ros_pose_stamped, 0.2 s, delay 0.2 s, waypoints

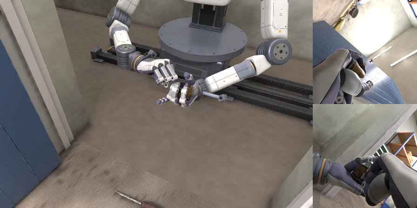R 568 61 318, 36 73 -58, 7 60 80, 0, tips 21 44 80, 18 44 123, 6 44 74, -10 40 67, -22 38 60. L 596 94 375, 35 -11 93, -93 10 36, 15, tips 15 -27 124, 22 -52 99, 3 -61 115, -12 -51 95, -37 -120 88. Base. Camera 1093 230 746, -68 -30 -67, -41 91 1
right_pose: {position: {x: 0.5681, y: 0.0606, z: 0.3179}, orientation: {x: 0.111, y: 0.881, z: 0.435, w: 0.149}}
right_gripper: {position: 0.0000}
right_thumb: {thumb_x: 0.0207, thumb_y: 0.0438, thumb_z: 0.0803}
right_index: {index_x: 0.0178, index_y: 0.0445, index_z: 0.1234}
right_middle: {middle_x: 0.0058, middle_y: 0.0438, middle_z: 0.0744}
right_ring: {ring_x: -0.0103, ring_y: 0.0399, ring_z: 0.0666}
right_little: {little_x: -0.0222, little_y: 0.0385, little_z: 0.0599}
left_pose: {position: {x: 0.5964, y: 0.0941, z: 0.3747}, orientation: {x: 0.158, y: 0.095, z: 0.651, w: 0.736}}
left_gripper: {position: 0.0145}
left_thumb: {thumb_x: 0.0151, thumb_y: -0.0271, thumb_z: 0.1238}
left_index: {index_x: 0.0220, index_y: -0.0523, index_z: 0.0991}
left_middle: {middle_x: 0.0032, middle_y: -0.0608, middle_z: 0.1151}
left_ring: {ring_x: -0.0116, ring_y: -0.0510, ring_z: 0.0953}
left_little: {little_x: -0.0367, little_y: -0.1204, little_z: 0.0879}
base: {forward: 0.0000, left: 0.0000, turn_left: 0.000}

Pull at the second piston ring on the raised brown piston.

right_pose: {position: {x: 0.5693, y: 0.0635, z: 0.3156}, orientation: {x: 0.112, y: 0.880, z: 0.438, w: 0.147}}
right_thumb: {thumb_x: 0.0211, thumb_y: 0.0441, thumb_z: 0.0809}
right_index: {index_x: 0.0168, index_y: 0.0495, index_z: 0.1254}
right_middle: {middle_x: 0.0060, middle_y: 0.0437, middle_z: 0.0752}
right_ring: {ring_x: -0.0102, ring_y: 0.0399, ring_z: 0.0665}
right_little: {little_x: -0.0221, little_y: 0.0384, little_z: 0.0598}
left_pose: {position: {x: 0.5963, y: 0.0937, z: 0.3744}, orientation: {x: 0.156, y: 0.097, z: 0.651, w: 0.736}}
left_gripper: {position: 0.0000}
left_thumb: {thumb_x: 0.0148, thumb_y: -0.0312, thumb_z: 0.1226}
left_index: {index_x: 0.0217, index_y: -0.0515, index_z: 0.0982}
left_middle: {middle_x: 0.0033, middle_y: -0.0604, middle_z: 0.1150}
left_ring: {ring_x: -0.0113, ring_y: -0.0477, ring_z: 0.0908}
left_little: {little_x: -0.0366, little_y: -0.1204, little_z: 0.0878}
base: {forward: 0.0000, left: -0.0001, turn_left: 0.000}
